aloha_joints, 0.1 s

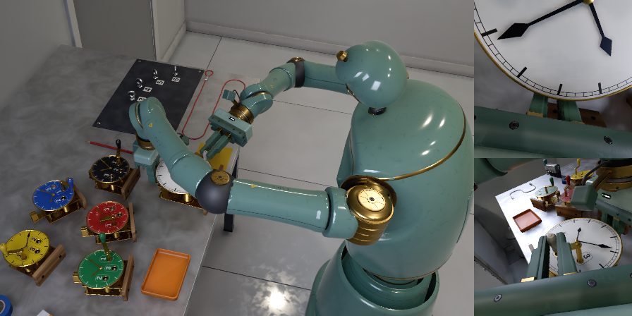R joints 91 25 -72 114 -138 40 16, 551 117 125, 32 91 -27, 94 -34 -2, 11. L joints 116 19 -93 58 131 -112 79, 690 156 25, -1 0 -100, -4 100 0, 12. Torso joints 124. Camera 223 973 1009, 20 -69 -70, -94 -33 5
[2.017, 0.331, -1.616, 1.019, 2.292, -1.961, 1.371, 0.11, 1.591, 0.430, -1.249, 1.985, -2.402, 0.697, 0.274, 0.10, 0.124]

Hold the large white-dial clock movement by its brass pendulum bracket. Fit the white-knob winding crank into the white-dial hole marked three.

[2.018, 0.330, -1.618, 1.018, 2.292, -1.965, 1.371, 0.00, 1.622, 0.453, -1.284, 1.951, -2.218, 0.612, 0.153, 0.00, 0.124]
